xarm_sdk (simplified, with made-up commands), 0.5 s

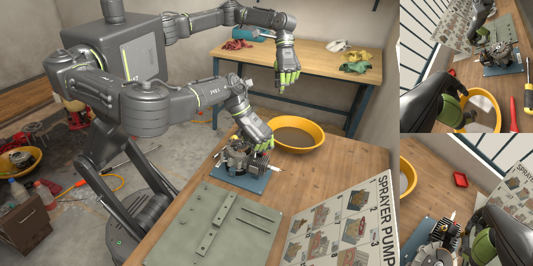R 505 4 956, -3 2 -100, 99 -10 -4, 2, tips 18 34 106, 18 57 108, 7 44 63, -10 42 56, -22 41 51. L 493 273 1047, 0 1 -100, -50 86 1, 19, tips 15 -23 124, 15 -71 126, 6 -43 74, -10 -40 66, -21 -39 60. Base. Camera 647 -603 1476, -39 70 -60, 88 47 -2
right.set_servo_cartesian([505.3, 3.6, 956.2, -177.9, -1.2, 84.4])
right.set_gripper_position(17)
right.move_thumb(17.6, 33.8, 106.4)
right.move_index(18.4, 57.1, 108.1)
right.move_middle(6.6, 44.3, 63.1)
right.move_ring(-10.3, 42.1, 56.4)
right.move_little(-21.8, 41.4, 51.1)
left.set_servo_cartesian([492.9, 273.3, 1047.1, 179.7, 0.1, -149.7])
left.set_gripper_position(170)
left.move_thumb(15.3, -23.0, 124.4)
left.move_index(15.2, -71.1, 125.8)
left.move_middle(6.3, -43.2, 73.7)
left.move_ring(-9.7, -40.1, 66.1)
left.move_little(-21.4, -39.3, 59.7)
base.move(0.0, 0.0, 0.0)

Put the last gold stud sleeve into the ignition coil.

right.set_servo_cartesian([504.8, 3.9, 933.5, -177.9, -1.3, 84.4])
right.set_gripper_position(1)
right.move_thumb(18.1, 37.8, 104.8)
right.move_index(19.5, 52.7, 106.2)
right.move_middle(6.7, 44.3, 63.1)
right.move_ring(-10.5, 42.3, 56.3)
right.move_little(-21.1, 40.6, 51.6)
left.set_servo_cartesian([492.9, 273.4, 1047.1, 179.7, 0.1, -149.7])
left.set_gripper_position(172)
left.move_thumb(14.6, -22.5, 124.4)
left.move_index(15.1, -71.2, 125.9)
left.move_middle(6.3, -43.3, 73.9)
left.move_little(-20.8, -39.3, 59.1)
base.move(-0.1, 0.2, 0.0)
